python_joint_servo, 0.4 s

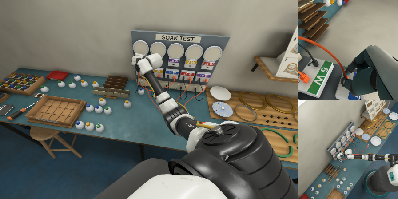R joints 32 21 83 21 -51 -68, 664 -416 248, 59 -57 -57, 70 71 2, 0, tips 16 37 124, 17 54 124, 7 44 64, -10 41 57, -21 41 51. Torso joints 438. Base. Head -36 50. Camera 51 -45 717, 52 -38 -76, -59 -81 0
arm.servo_j([0.559, 0.367, 1.449, 0.364, -0.898, -1.179])
arm.gripper.move(0.000)
arm.move_thumb(0.016, 0.037, 0.124)
arm.move_index(0.017, 0.054, 0.124)
arm.move_middle(0.007, 0.044, 0.064)
arm.move_ring(-0.010, 0.041, 0.057)
arm.move_little(-0.021, 0.041, 0.051)
torso.move(0.438)
base.move(0.000, 0.000, 0.000)
head.move(-0.629, 0.868)

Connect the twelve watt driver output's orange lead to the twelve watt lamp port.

arm.servo_j([0.591, 0.375, 1.394, 0.374, -0.878, -1.202])
arm.move_thumb(0.019, 0.066, 0.111)
arm.move_index(0.022, 0.028, 0.111)
arm.move_middle(0.007, 0.045, 0.063)
arm.move_ring(-0.010, 0.043, 0.056)
